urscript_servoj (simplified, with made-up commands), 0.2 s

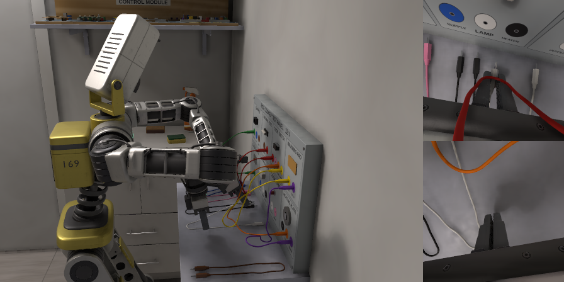R joints 101 38 -120 135 -112 71 -72, 323 -131 35, 20 -3 -98, -13 -99 0, 3. L joints 92 11 -111 99 51 -68 96, 493 -25 45, 57 -8 -82, -12 -99 1, 11. Torso joints 421. Base. Camera 91 -1164 685, 22 92 -32, 97 -23 1
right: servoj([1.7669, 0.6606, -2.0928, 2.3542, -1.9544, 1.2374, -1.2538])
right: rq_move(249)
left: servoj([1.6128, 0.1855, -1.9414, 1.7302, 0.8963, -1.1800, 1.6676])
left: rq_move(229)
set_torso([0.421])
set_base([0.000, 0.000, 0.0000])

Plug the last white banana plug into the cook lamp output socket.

right: servoj([1.7535, 0.5428, -2.0638, 2.2546, -1.9874, 1.2501, -1.2221])
right: rq_move(240)
left: servoj([1.6397, 0.2840, -1.9547, 1.8326, 0.8844, -1.1810, 1.6697])
left: rq_move(255)
set_torso([0.422])
set_base([0.000, 0.000, -0.0001])
